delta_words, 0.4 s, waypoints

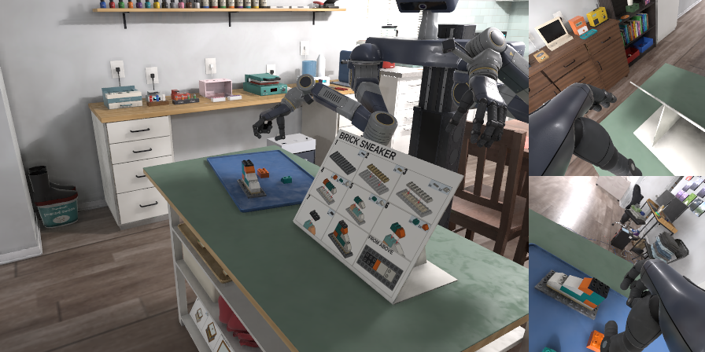R 8 411 1415, -18 98 -11, -94 -21 -28, 32, tips 16 15 108, 16 79 109, 6 44 71, -10 41 61, -22 39 56. L 451 254 922, -37 93 -7, -8 5 100, 96, tips 15 12 123, 21 -106 124, 4 -106 125, -13 -107 122, -28 -104 102. Base. Camera 569, 0 36 93, 100 1 0

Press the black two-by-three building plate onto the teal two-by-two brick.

R right 28 up 4 away 15 tipnear 1 tipleft 5t500500500i500500500m500500502r500500504l501500504 L left 1 tipaway 0 B500500500
